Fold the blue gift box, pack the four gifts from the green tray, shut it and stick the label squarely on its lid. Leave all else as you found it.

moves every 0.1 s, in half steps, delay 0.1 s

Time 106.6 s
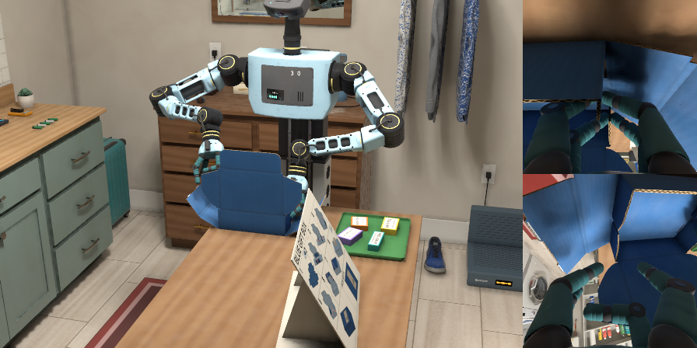C522 R456713780507579440597480484044t518484631i519545631m481478594r481451631e406670877 L522740765485589457595500468000t518494622i519482628m481493627r481507627e605677790

R355492518496484486500m500500493
R352506520493482481500m500501493
R361538520492478475500
R390576514489478469500
R436610505490480471500
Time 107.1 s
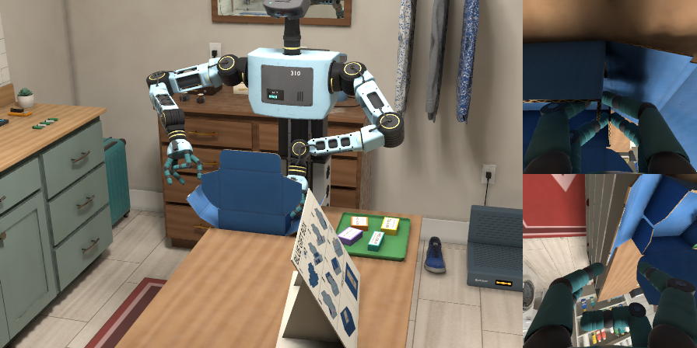C522 R428716784526576440594467498044t518484631i519545631m481479585r481451631e403661891 L522740765485589457595500468000t518494622i519481628m481493627r481507627e605677790

R493608492491484477500
R546576484e511540471
R582522482500500500500
R597470483504508514500
R603438486508516525500
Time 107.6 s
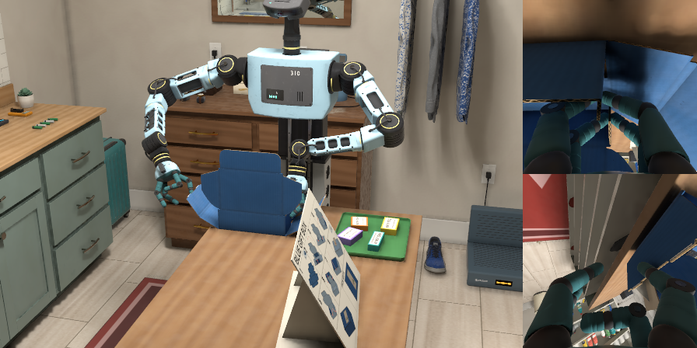C522 R431730781539570440590456507044t518484631i519545631m481479584r481451631e405667886 L522740765485589457595500468000t518494622i519481628m481493627r481507627e605677790

R607428485509522534500
R610436482509528539500m500500501
R607452481509532543500i500500501
R600472480508534542500i500501501
R590492484507532540500i500502501
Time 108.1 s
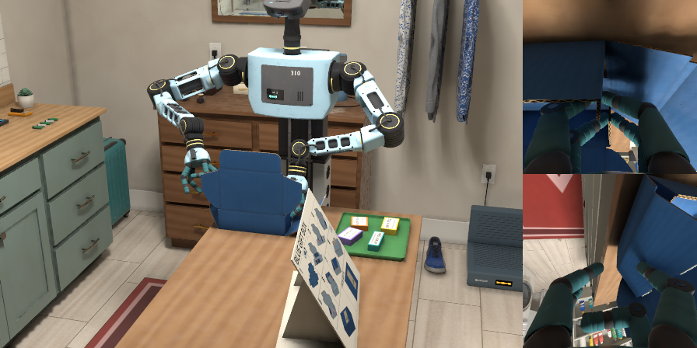C522 R452718778510580441597480489042t518485631i519543631m481479585r481451631e407671873 L522740765485589457595500468000t518494622i519481628m481493627r481507627e605677790

R576514488506526534500i500504500
R560536492505518525500i500505500
R542554496505510516500i500505499
R525564499i500506498
R513570502502502503500
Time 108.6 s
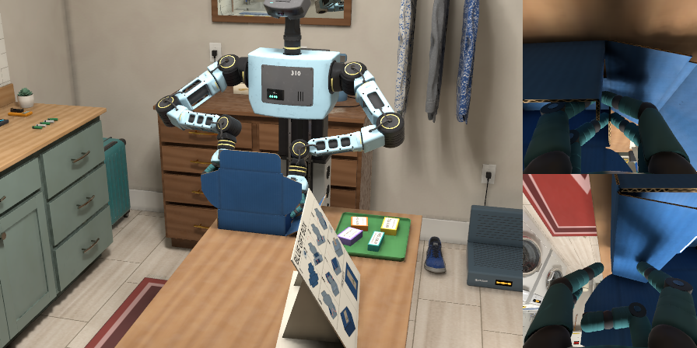C522 R465723776486582444597499474044t518485631i519545631m481479585r481451631e417680858 L522740765485589457595500468000t518494622i519481628m481493627r481507627e605677790

R505574501i500503498
R504564502i500499499
R501542502i500494501
Ri500490502
Ri500488503
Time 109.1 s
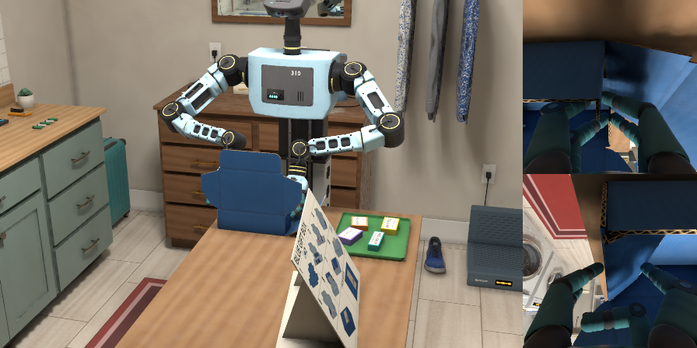C522 R466734775485582445596500474046t518485631i519546630m481479585r481451631e419684859 L522740765485589457595500468000t518494622i519481628m481493627r481507627e605677790

Ri500489503
hold
Ri500499502
Ri500504500
Ri500504498
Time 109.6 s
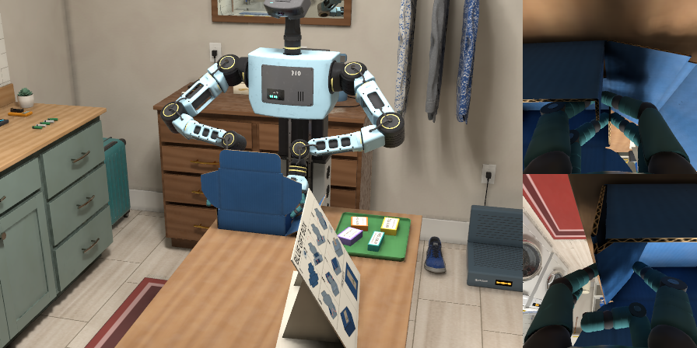C522 R466735776485582445597500474038t518485631i519539633m481479585r481451631e419684859 L522740765485589457595501468000t518494622i519481628m481493627r481507627e605677790

Rt500503501i500487499
Ri500480499
Rt500503500
Rt500504499i500486499
Rt500504498
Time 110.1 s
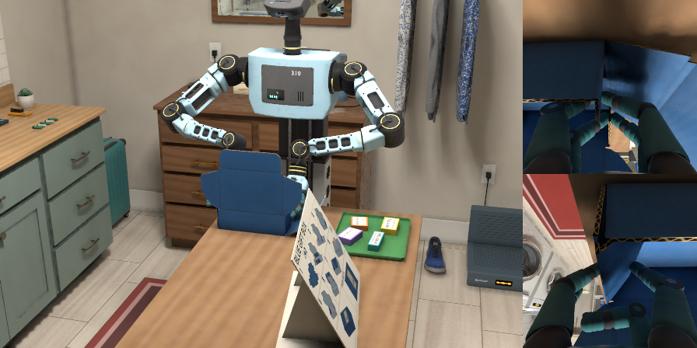C522 R466735776485582445596500474029t518486632i519531633m481479585r481451631e420684859 L522740765485589457595501468000t518494622i519481628m481493627r481507627e605677790

Rt501505498
Rt501505498
hold
hold
R502514499497494490500
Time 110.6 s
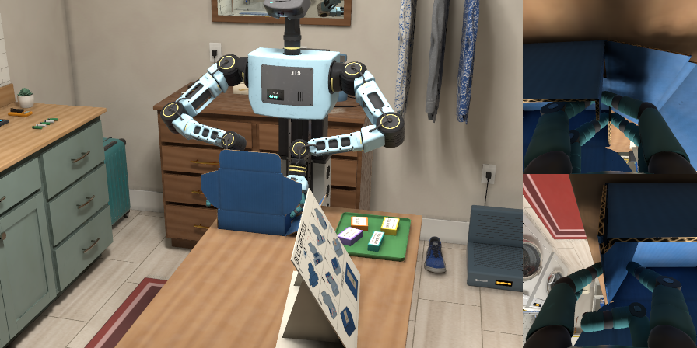C522 R466735775485582445596500474025t519489631i519530633m481479585r481451631e420684859 L522740765485589457595500468000t518494622i519481628m481493627r481507627e605677790

R504526495494488482500
R505530497494488482500
R503528498
R503524498501498497500t499500501
R504522500501502502500t498500501
